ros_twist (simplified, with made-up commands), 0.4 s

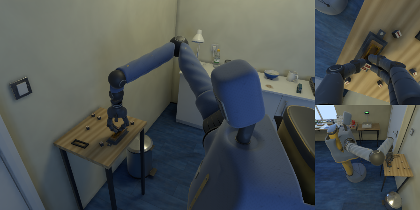R 632 -416 864, 9 -10 -99, 97 24 6, 9, tips 0 -17 175, 15 11 175, -15 18 177. Base. Camera 216 491 1658, 16 -83 -54, -98 -21 2

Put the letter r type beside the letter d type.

twist: {linear: {x: -0.003, y: -0.002, z: -0.012}, angular: {x: 0.02, y: -0.01, z: 0.02}}
gripper: {position: 0.000}
thumb: {thumb_x: 0.000, thumb_y: 0.000, thumb_z: 0.000}
index: {index_x: 0.000, index_y: 0.000, index_z: 0.000}
middle: {middle_x: 0.000, middle_y: 0.000, middle_z: 0.000}
cmd_vel: {linear: {x: 0.000, y: 0.000}, angular: {z: 0.000}}
